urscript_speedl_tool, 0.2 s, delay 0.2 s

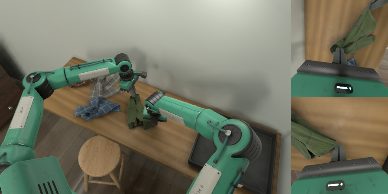R 52 883 494, 4 100 9, 98 -2 -19, 3. L -61 843 646, 20 98 -10, -44 0 -90, 2. Base. Camera 927, 0 80 60, 100 0 0

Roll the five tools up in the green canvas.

speedl(in_tool([0.009, 0.025, 0.005, 0.00, 0.00, 0.00]), a=5) # right
rq_move(245) # right
speedl(in_tool([0.036, -0.002, 0.033, -0.01, -0.07, -0.10]), a=5) # left
rq_move(255) # left
set_base([0.000, 0.000, 0.00])
